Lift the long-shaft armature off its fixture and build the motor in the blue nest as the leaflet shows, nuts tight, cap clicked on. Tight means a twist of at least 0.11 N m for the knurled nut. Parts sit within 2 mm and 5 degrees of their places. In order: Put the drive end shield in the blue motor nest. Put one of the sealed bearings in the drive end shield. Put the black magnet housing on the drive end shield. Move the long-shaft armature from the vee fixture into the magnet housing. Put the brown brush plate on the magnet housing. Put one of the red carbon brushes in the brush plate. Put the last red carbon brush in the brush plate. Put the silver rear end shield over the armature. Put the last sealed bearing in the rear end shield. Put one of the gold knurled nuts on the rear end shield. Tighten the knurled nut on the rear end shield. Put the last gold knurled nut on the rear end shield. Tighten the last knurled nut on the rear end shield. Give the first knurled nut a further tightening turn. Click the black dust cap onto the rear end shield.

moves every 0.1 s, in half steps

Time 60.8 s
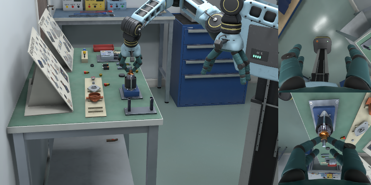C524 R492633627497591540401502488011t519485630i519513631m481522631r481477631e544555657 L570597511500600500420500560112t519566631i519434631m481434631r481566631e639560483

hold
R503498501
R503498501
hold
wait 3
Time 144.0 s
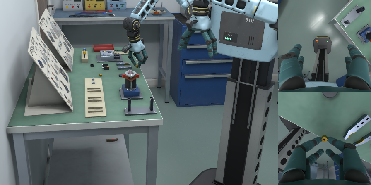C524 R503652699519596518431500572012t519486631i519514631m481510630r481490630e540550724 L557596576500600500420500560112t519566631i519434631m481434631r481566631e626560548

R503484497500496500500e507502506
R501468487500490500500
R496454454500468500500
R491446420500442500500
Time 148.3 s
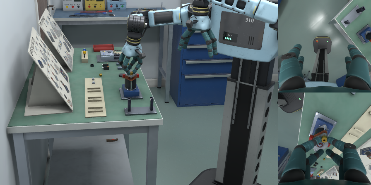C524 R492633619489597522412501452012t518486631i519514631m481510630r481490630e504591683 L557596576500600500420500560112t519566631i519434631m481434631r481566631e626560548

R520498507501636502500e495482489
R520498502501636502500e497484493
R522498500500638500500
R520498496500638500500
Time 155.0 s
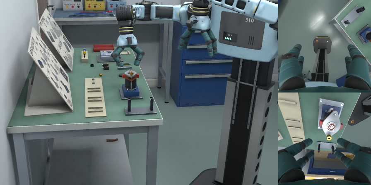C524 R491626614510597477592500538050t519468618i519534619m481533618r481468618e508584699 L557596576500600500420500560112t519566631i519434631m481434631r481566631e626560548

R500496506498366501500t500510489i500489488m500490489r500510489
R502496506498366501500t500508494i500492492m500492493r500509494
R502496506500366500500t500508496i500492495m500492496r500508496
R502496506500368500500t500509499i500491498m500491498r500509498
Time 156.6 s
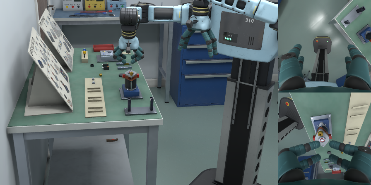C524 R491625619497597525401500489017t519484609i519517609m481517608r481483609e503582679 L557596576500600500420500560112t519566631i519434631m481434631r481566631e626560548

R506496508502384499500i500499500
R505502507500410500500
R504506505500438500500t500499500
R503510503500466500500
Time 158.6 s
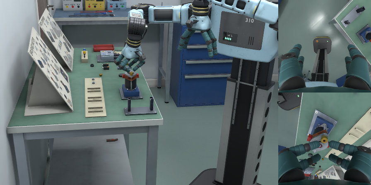C524 R491635620485597521419500442017t519483609i519517609m481517609r481483609e504585685 L557596576500600500420500560112t519566631i519434631m481434631r481566631e626560548

hold
hold
hold
hold
R504498500t500505500i500495500m500495500r500505500
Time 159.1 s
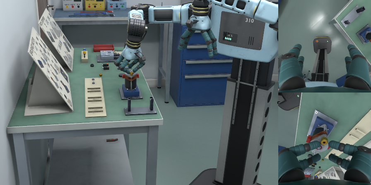C524 R491636620485597521419500442017t519483609i519517609m481517609r481483609e504585685 L557596576500600500420500560112t519566631i519434631m481434631r481566631e626560548

hold
Rt500505500i500495500m500495500r500505500
Rt500505500i500495500m500495500r500505500
Rt500499500i500500501m500495500r500505500
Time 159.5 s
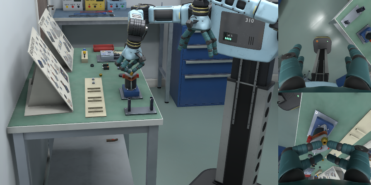C524 R491636620485597521419500442007t519488609i519512609m481512609r481488609e504585685 L557596576500600500420500560112t519566631i519434631m481434631r481566631e626560548

Rt500499500i500501500m500495500r500505500
Rm500495500r500505500
Rt500501500i500498499m500500499r500501499
Rt500503498i500495497m500497497r500503497
hold
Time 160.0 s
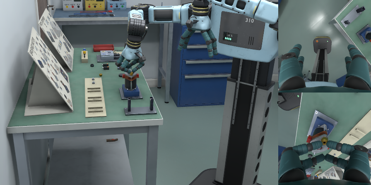C524 R491636620485597521419500442005t519489608i519511608m481507608r481493608e504585685 L557596576500600500420500560112t519566631i519434631m481434631r481566631e626560548

Ri500495498
R503502501
R503504501500502500500
R506506504500520500500
R509508507500544500500
R515508509502578499500
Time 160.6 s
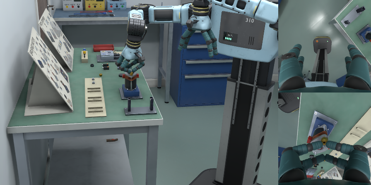C524 R491636620487597521414500449005t519489608i519510608m481507608r481494608e504585685 L558596576500600500420500560112t519566631i519434631m481434631r481566631e626560548

R519508509502606499500t500502500i500497499
R524508505503626501500e498504484
R525508503503636501500e498498490
R525508498503640501500e499498498
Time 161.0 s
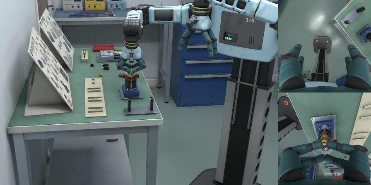C524 R494637621501597525400500506005t519489608i519510608m481507608r481494608e503585683 L558596576500600500420500560112t519566631i519434631m481434631r481566631e626560548

R526508494502640499500
R524508490504642498500
R520506485503642497500
R517506482503642497500
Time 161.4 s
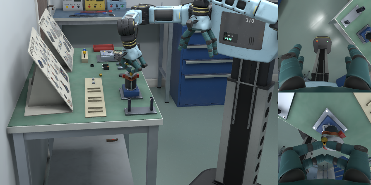C524 R498637619518597517431500572005t519489608i519511608m481507608r481494608e504585685 L558596576500600500420500560112t519566631i519434631m481434631r481566631e626561549

R513508479501642497500
R509508479501642497500
R503508477501642497500
R499508477501642497500
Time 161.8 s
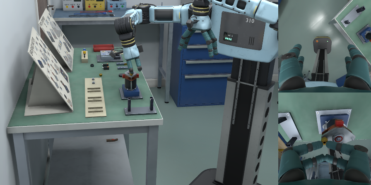C524 R499637615525597500499500600005t519489608i519511608m481507608r481494608e505585689 L558596576500600500420500560112t519566631i519434631m481434631r481566631e626561548

R495508478501642497500
R492508480499642498500
R486508482498640496500
R483508485498640496500
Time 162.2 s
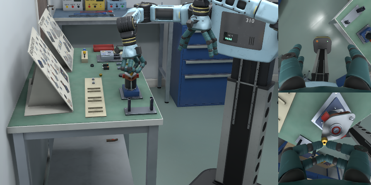C524 R498637612518597483567500574005t519489608i519511608m481507608r481494608e506585695 L558596576500600500420500560112t519566631i519434631m481434631r481566631e626561549

R480508489497640497500
R478508494497642499500
R477508497497642499500
R477508501497642499500
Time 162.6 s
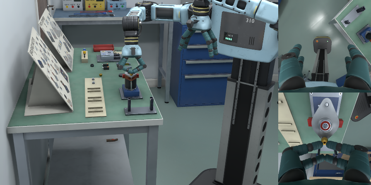C524 R494637610501597475600501509005t519489608i519511608m481507608r481494608e508584699 L558596576500600500420500560112t519566631i519434631m481434631r481566631e626561549

R476508505497642499500e498496501
R479508511497640499500e497498493
R482508514497638499500e492496486
R487508516498620501500e493500483
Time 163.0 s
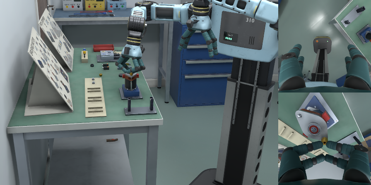C524 R491637611485597480579500439005t519489608i519511608m481507608r481494608e508583698 L558596576500600500420500560112t519566631i519434631m481434631r481566631e626560548

R491508515498598501500e494502485
R496508510499564503500
hold
hold
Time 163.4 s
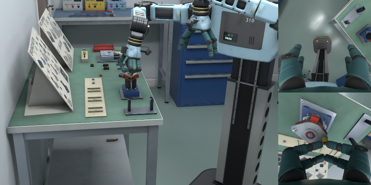C524 R489637613478597488547500412005t519489608i519511608m481507608r481494608e507583696 L558596576500600500420500560112t519566631i519434631m481434631r481566631e626560548

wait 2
R501508502
Rt500501500i500497499
R501504502i500499500m500499500r500501500
R501502502t500499500i500501500m500501500r500499500
R501496502t500496500i500503500m500503500r500497500
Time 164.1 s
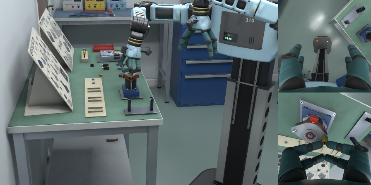C524 R489637613477597489545500411005t519489607i519511607m481507608r481493608e507584696 L558596576500600500420500560112t519566631i519434631m481434631r481566631e626560548

R503492501498496501500t500494501i500505501m500505500r500494500
R504488498498476501500i500505501m500505500r500495500
R508488494498450501500t500499500m500506500r500494500
R512492488500414500500t500500501m500505500r500495500
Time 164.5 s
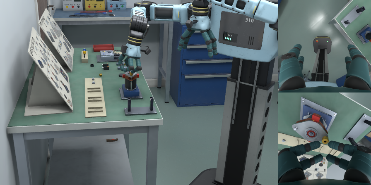C524 R489636613478597486554500416015t519484608i519516608m481512608r481488608e507583697 L557596576500600500420500560112t519566631i519434631m481434631r481566631e626560548

R518496486500384500500t500500501i500501501m500504501
R521498487500364500500t500499501r500497501
R524498490498354501500
R526498494498350501500
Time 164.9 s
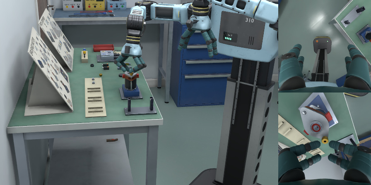C524 R492635610492597476594499466017t519484609i519517609m481516609r481484609e508583699 L557596576500600500420500560112t519566631i519434631m481434631r481566631e626560548

R528498499498350501500
R528500504498350501500
R527498508498350501500
R525498513498350501500
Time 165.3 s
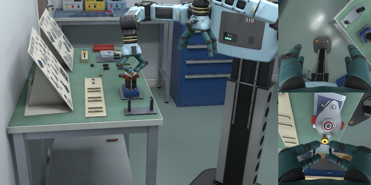C524 R496635611512597477590500544017t519484609i519517609m481516609r481483609e507584698 L557596576500600500420500560112t519566631i519434631m481434631r481566631e626560548

R522500517498348501500
R519500520499348498500e485506459
R514500523499348498500e485504454
R508498525500350500500e486504451
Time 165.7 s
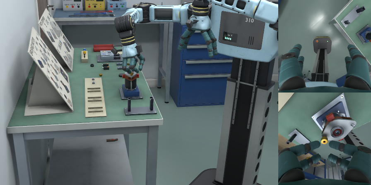C524 R499636614525597492530500595017t519484609i519517609m481516609r481483609e505585692 L557596576500600500420500560112t519566631i519434631m481434631r481566631e626560548

R504498526500350500500e488504455
R499498524500350500500e490502459
R495498524500350500500
R489498522500350500500
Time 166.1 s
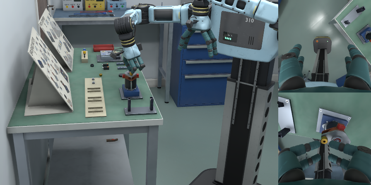C524 R499636618523597512452500588017t519484609i519517609m481516609r481483609e504585686 L557597576500600500420500560112t519566631i519434631m481434631r481566631e626560548

R486498519500348500500
R482498514501348502500
R480498508501350502500
R477498503501350502500
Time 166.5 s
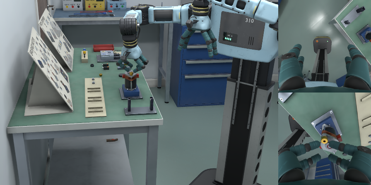C524 R495636621507597524403500526017t519484609i519517609m481516609r481483609e503585683 L557596576500600500420500560112t519566631i519434631m481434631r481566631e626560548

R480502498503354501500
R482504494503370501500
R487506495503394501500
R492504497500430500500
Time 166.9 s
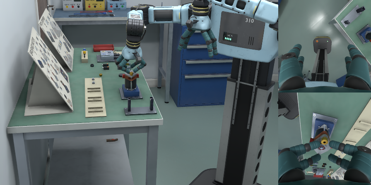C524 R492636620488597523410500456017t519484609i519517609m481516609r481483609e503585684 L557596576500600500420500560112t519566631i519434631m481434631r481566631e626560548

R497502499500462500500
hold
R502500499500494500500
hold
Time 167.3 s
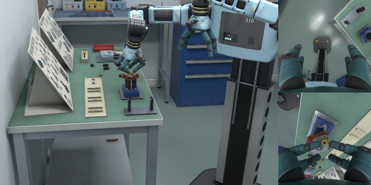C524 R491637620485597521419500442017t519484609i519517609m481516609r481483609e504585685 L557596576500600500420500560112t519566631i519434631m481434631r481566631e626560548

hold
hold
Rt500505500i500495500m500495500r500505500
hold
Rt500505500i500495500m500495500r500505500
